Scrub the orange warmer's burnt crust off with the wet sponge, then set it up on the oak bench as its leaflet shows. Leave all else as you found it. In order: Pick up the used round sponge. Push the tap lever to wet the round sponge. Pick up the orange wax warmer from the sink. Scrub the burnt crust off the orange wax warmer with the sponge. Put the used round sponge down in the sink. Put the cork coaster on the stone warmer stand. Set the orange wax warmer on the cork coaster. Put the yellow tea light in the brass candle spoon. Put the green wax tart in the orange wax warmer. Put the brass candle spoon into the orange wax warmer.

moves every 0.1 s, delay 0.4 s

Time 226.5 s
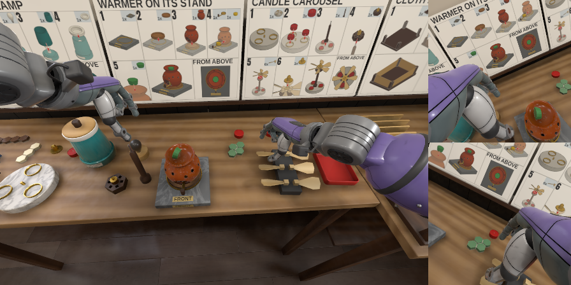C548 R535600339472595514481480596039t515509624i514584626m507543574r490540566e611562258 L453567326525597503506502400039t515490624i515416626m506456574r490460566e378524260 E500548

hold
hold
hold
hold
hold
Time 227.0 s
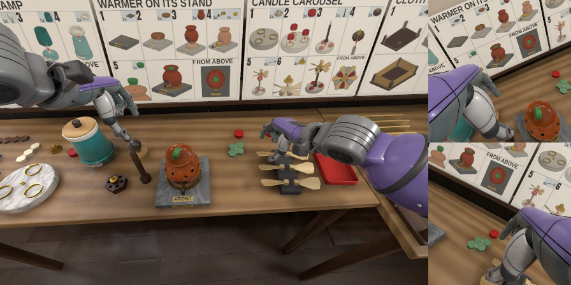C548 R535600339472595514481480596039t515509624i514584626m507543574r490540566e611562258 L453567326525597503506502400039t515490624i515416626m506456574r490460566e378524260 E500548

hold
hold
hold
hold
hold
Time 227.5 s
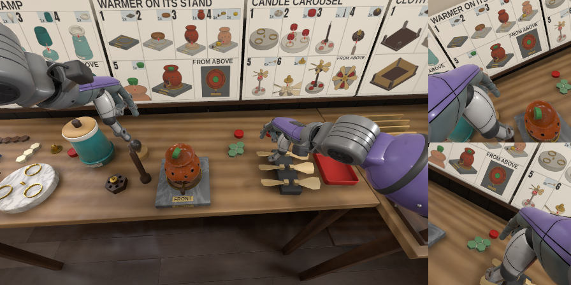C548 R535600339472595514481480596039t515509624i514584626m507543574r490540566e611562258 L453567326525597503506502400039t515490624i515416626m506456574r490460566e378524260 E500548

hold
hold
hold
hold
hold
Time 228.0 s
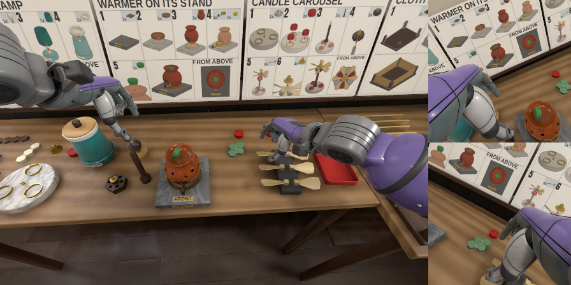C548 R535600339472595514481480596039t515509624i514584626m507543574r490540566e611562258 L453567326525597503506502400039t515490624i515416626m506456574r490460566e378524260 E500548

hold
hold
hold
hold
hold
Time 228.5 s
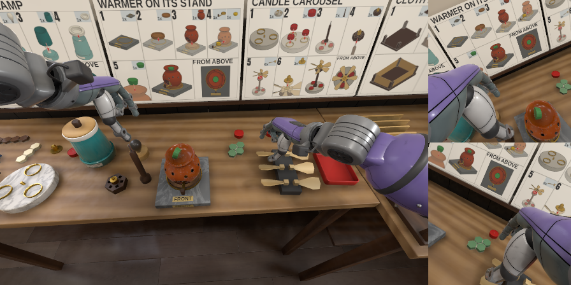C548 R535600339472595514481480596039t515509624i514584626m507543574r490540566e611562258 L453567326525597503506502400039t515490624i515416626m506456574r490460566e378524260 E500548

hold
hold
hold
hold
hold
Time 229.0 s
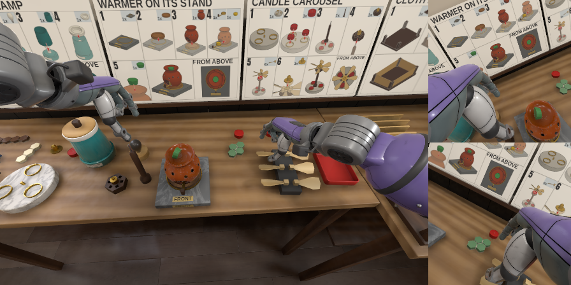C548 R535600339472595514481480596039t515509624i514584626m507543574r490540566e611562258 L453567326525597503506502400039t515490624i515416626m506456574r490460566e378524260 E500548

hold
hold
hold
hold
hold
